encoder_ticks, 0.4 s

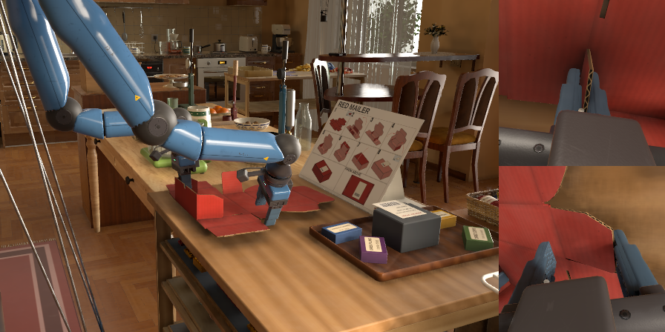R joints 8 25 57 30 -83 -5, 582 -174 819, 6 49 -87, -10 -86 -49, 61. L joints -12 6 85 5 -88 7, 473 117 798, 4 -9 -100, -9 -99 8, 7. Torso joints 737. Base. Camera -94 -1328 1310, 46 85 -27, 88 -47 1
2137,2331,2697,2386,1098,1992,61,1917,2117,3013,2100,1051,2123,7,737,0,0,2048

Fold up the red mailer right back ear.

2048,2323,2785,2286,1065,2116,60,1885,2127,2979,2047,1062,2151,0,736,0,0,2048
